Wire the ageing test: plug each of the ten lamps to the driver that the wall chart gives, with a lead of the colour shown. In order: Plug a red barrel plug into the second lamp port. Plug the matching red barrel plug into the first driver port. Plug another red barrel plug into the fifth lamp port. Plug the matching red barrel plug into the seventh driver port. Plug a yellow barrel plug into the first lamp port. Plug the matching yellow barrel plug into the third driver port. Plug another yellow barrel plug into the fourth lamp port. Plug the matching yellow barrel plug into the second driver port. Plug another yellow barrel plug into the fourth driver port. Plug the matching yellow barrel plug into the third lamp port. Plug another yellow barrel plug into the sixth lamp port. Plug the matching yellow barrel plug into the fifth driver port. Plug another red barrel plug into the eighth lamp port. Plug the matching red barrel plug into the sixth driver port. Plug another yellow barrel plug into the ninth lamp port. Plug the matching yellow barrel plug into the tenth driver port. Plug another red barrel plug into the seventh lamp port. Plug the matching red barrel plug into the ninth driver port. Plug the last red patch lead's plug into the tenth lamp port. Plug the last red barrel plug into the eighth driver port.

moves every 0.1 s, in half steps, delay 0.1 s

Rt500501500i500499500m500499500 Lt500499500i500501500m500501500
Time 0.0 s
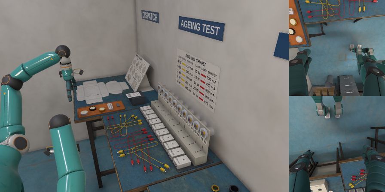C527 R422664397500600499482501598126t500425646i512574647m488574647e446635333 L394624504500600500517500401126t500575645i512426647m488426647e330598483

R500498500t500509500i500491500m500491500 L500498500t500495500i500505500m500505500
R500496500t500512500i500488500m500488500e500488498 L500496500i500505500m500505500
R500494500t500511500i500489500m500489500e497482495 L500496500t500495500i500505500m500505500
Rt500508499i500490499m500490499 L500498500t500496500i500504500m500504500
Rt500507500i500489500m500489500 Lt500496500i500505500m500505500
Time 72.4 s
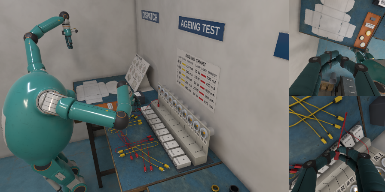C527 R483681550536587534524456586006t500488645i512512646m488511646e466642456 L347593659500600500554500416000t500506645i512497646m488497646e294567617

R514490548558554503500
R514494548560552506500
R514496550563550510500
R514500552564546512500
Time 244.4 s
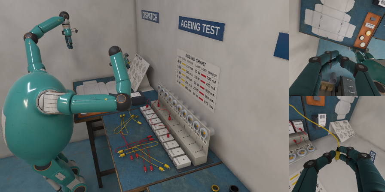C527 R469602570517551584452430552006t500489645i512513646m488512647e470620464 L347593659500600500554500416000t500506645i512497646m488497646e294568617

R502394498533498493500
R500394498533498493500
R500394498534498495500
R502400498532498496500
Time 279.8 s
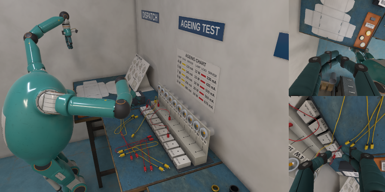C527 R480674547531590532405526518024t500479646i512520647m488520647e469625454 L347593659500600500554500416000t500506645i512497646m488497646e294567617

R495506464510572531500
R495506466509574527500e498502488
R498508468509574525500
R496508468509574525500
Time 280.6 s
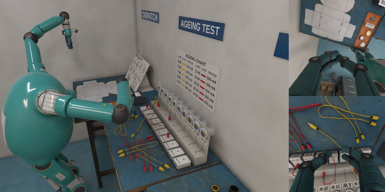C527 R477677532521596516472490596024t500479646i512520647m488520647e467628448 L347593659500600500554500416000t500506645i512497646m488497646e294567617

R496510472505578517500
R495512473503578516500
R496512472503578516500
R499512474503578514500
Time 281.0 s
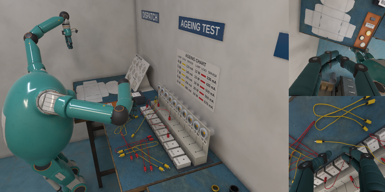C527 R476680526516598509531487594024t500479646i512520647m488520647e467629446 L347593659500600500554500416000t500506645i512497646m488497646e294568617

R497516474502578512500
R497516476502578512500
R497518476500578512500
R498518478500578510500
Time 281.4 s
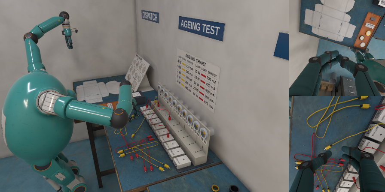C527 R476683520510599503579490561024t500479646i512520647m488520647e466631444 L347593659500600500554500416000t500506645i512497646m488497646e294568617

R498520480500578510500e496508493
R498524480498576509500
R498528482498570509500
R499530486497556507500
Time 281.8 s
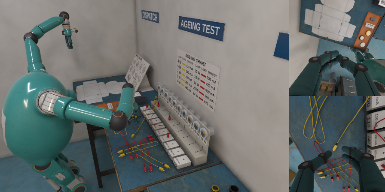C527 R475687515503600498600497508024t500479646i512520647m488520647e465634442 L347593659500600500554500416000t500506645i512497646m488497646e294568617

R500528490499542504500
R499522494498524502500
R500514498500510500500
hold
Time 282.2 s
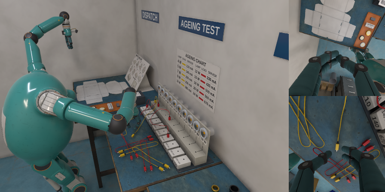C527 R475693513499600496597500476024t500479646i512520647m488520647e464637441 L347593659500600500554500416000t500506645i512497646m488497646e294568617

hold
R500500500
hold
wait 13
R500512500
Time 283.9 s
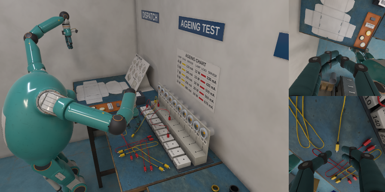C527 R475694512499600496597500475024t500479646i512520647m488520647e464638441 L347593659500600500554500416000t500506645i512497646m488497646e294568617

R502524500498498500500
R504538499
R504544499498498502500
R502542498
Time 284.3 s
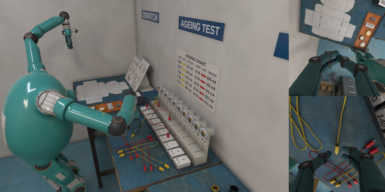C527 R475700512499600495597500476024t500479646i512520647m488520647e464640441 L347593659500600500554500416000t500506645i512497646m488497646e294568617

R500534500
R500524500
R500518500
R500512500
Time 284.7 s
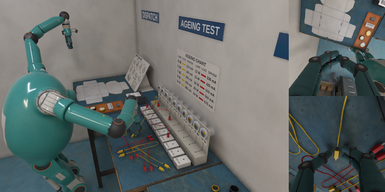C527 R475707512498600495597501476024t500479646i512520647m488520647e463643442 L347593659500600500554500416000t500506645i512497646m488497646e294568617

R500510500
Ri500501500
hold
hold
R498508500498500500500
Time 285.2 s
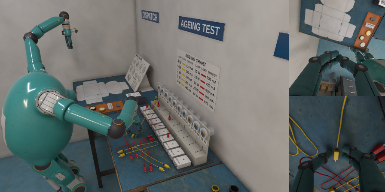C527 R475707512498600495597500476024t500479646i512519646m488520647e462644442 L347593659500600500554500416000t500506645i512497646m488497646e294568617

hold
Rm500500499
Ri500501501
hold
Ri500502501
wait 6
Rt500503500i500499501m500498500
Rt500505500i500491500m500490500
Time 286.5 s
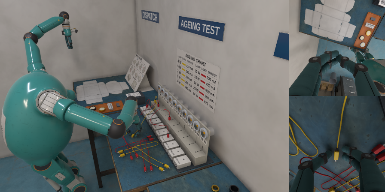C527 R475707512498600494597500476024t500479645i512520646m488520646e463644442 L347593659500600500554500416000t500506645i512497646m488497646e294568617

hold
Rt500505500i500495500m500496500
Rt500505500i500495500m500497500
R498506498
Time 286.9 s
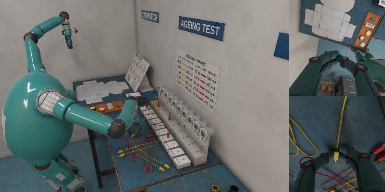C527 R475707512498600495597500476012t500484645i512514646m488512646e463644442 L347593659500600500554500416000t500506645i512497646m488497646e294568617

Rt500501500i500499500m500499500
Rt500505498i500497499m500496499
Rt500510496i500494497m500493497
Rt500512495i500492497m500491497
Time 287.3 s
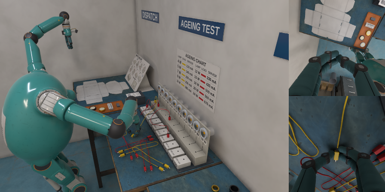C527 R475707512498600495597500476008t500486645i512512646m488511646e463644442 L347593659500600500554500416000t500506645i512497646m488497646e294568617

hold
Rm500492497
hold
hold
R498504500
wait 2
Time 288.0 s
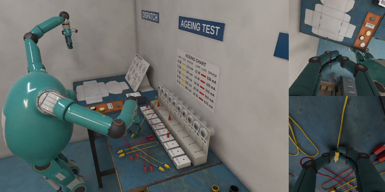C527 R475708512498600494597500476006t500488644i512511645m488510646e463644442 L347593659500600500554500416000t500506645i512497646m488497646e294568617

R500500498
R500496498
R500488500
R500482502
R500482502500496500500
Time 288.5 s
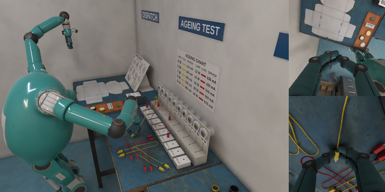C527 R475706512498600494597500476006t500488644i512511646m488510646e463644442 L347593659500600500554500416000t500506645i512497646m488497646e294568617

R504484501500492500500
R509478502500480502500
R511472504500464502500
R514468507500444502500
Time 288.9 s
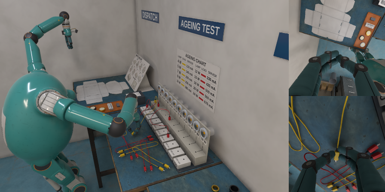C527 R476702513498600494599501484006t500488644i512511646m488510646e463642442 L347593659500600500554500416000t500506645i512497646m488497646e294568617

R514468509501430504500
R515468511501424504500e509472513
R513470514500422502500
R513474516502420500500
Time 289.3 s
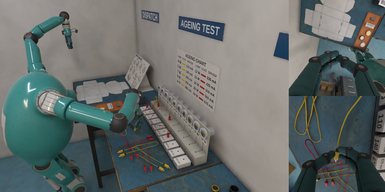C527 R479695515498600494595504531006t500488644i512511646m488510646e465637444 L347593659500600500554500416000t500506645i512497646m488497646e294567617

R511478516505420495500
R514476518508422488500
R514476518511426482500
R515474524513436473500
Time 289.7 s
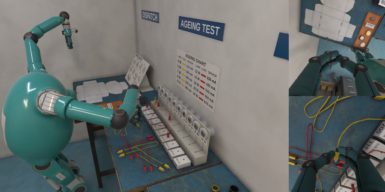C527 R482690518504600498562499579006t500488644i512511646m488510646e466633445 L347593659500600500554500416000t500506645i512497646m488497646e294567617

R518472529518450468500
R521474535528480466500
R523476536537510468500
R522478538544534475500
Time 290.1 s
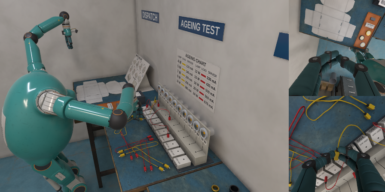C527 R487684525524596517529476593006t500488644i512511646m488510646e465631441 L347593659500600500554500416000t500506645i512497646m488497646e294567617

R522482536550550484500
R520488537556554493500
R520490537558554497500e487546494
R522494536561552500500
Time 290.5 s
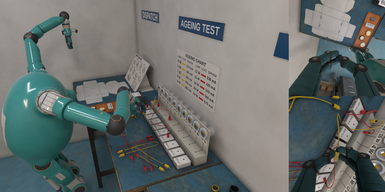C527 R492680534545581537549443565006t500488644i512510646m488510646e463637437 L347593659500600500554500416000t500506645i512497646m488497646e294567617

R522496538564548502500
R522502536566544505500
R522502536569540507500
R522506536571536508500
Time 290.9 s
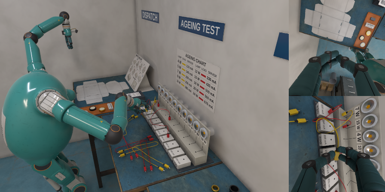C527 R497678542560561551566426512006t500488644i512510646m488510646e458652438 L347593659500600500554500416000t500506645i512497646m488497646e294567617

R523512536573534508500e440604524
R523518534575528509500
R521522535576522511500
R520528531574518512500
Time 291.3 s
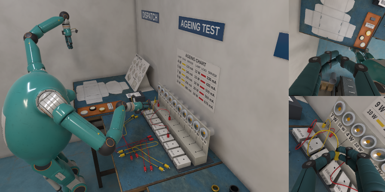C527 R501680551571536561567439458006t500488644i512510646m488510646e446673443 L347593659500600500554500416000t500506645i512497646m488497646e294567617

R519534525569514511500
R516538517557510509500e409566557
R513538514540506506500e431544551
R508528509523502504500e454526538
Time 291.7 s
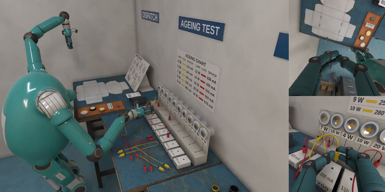C527 R505686557575511565565475429006t500488644i512510646m488510646e425692454 L347593659500600500554500416000t500506645i512497646m488497646e294567617

R503520505
R502508502504500499500
hold
hold
